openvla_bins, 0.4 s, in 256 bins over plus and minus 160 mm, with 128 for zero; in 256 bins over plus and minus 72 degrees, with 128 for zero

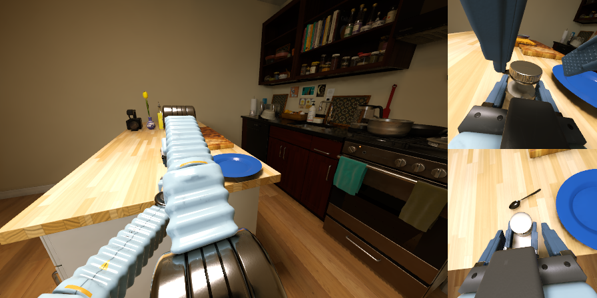R -162 42 542, -25 49 83, 93 -12 35, 78. L -177 97 593, -15 -25 96, 99 -5 14, 59. Camera 1190, 0 -95 -32

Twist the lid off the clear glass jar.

118 132 152 128 160 138 210 128 128 128 128 128 128 133
